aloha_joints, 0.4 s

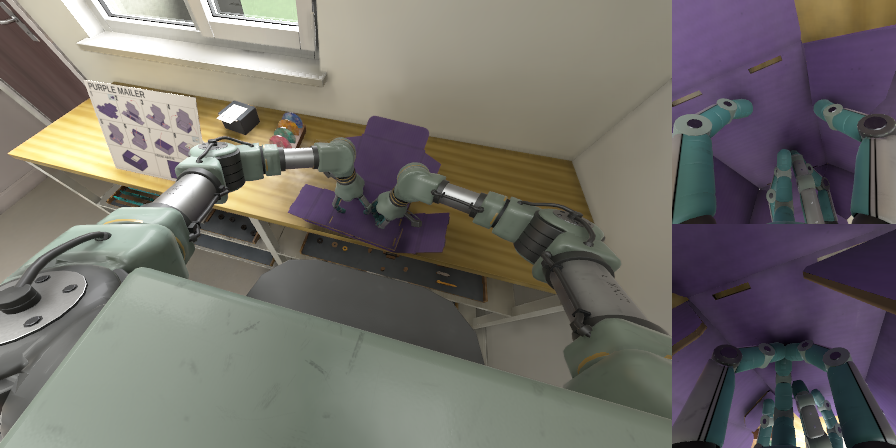R joints 63 19 -89 83 86 -76 -37, 520 -19 13, 11 23 -97, -58 80 12, 0, tips 0 -6 141, 4 5 142, -8 4 144. L joints 65 25 -87 83 91 -77 -97, 542 70 29, 11 -22 -97, 99 6 10, 73, tips 0 44 147, 39 -23 146, -39 -22 147. Torso joints 420. Base. Head 15 59. Camera 88 17 659, 49 13 -86, 26 -97 0
[1.127, 0.431, -1.513, 1.441, 1.585, -1.347, -1.688, 0.51, 0.000, 0.044, 0.147, 0.039, -0.023, 0.146, -0.039, -0.022, 0.147, 1.107, 0.336, -1.561, 1.454, 1.509, -1.329, -0.649, 0.00, 0.000, -0.006, 0.141, 0.004, 0.005, 0.142, -0.008, 0.004, 0.144, 0.420, 0.000, 0.000, 0.000, 0.261, 1.032]

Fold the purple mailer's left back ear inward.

[1.163, 0.506, -1.518, 1.569, 1.615, -1.387, -1.625, 0.53, 0.000, 0.048, 0.147, 0.039, -0.023, 0.146, -0.039, -0.022, 0.147, 1.084, 0.324, -1.565, 1.427, 1.501, -1.311, -0.669, 0.00, 0.000, -0.008, 0.143, 0.003, 0.002, 0.142, -0.003, 0.002, 0.141, 0.419, 0.000, 0.000, 0.000, 0.259, 1.032]
